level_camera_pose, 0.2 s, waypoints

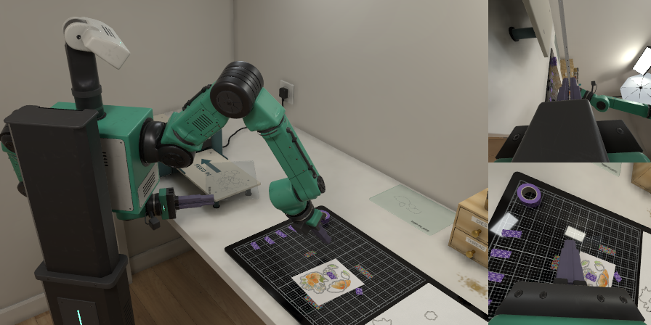R 210 793 1015, 51 81 29, 70 -19 -69, 0. L -99 754 1142, 99 -3 11, -3 -100 0, 2. Camera 841, 0 49 87, 100 0 0
R552698504551581529570481431000 L475689536599497511497400500002

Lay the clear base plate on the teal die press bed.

R551698496550580533578475442000 L477689539597498524498400500000
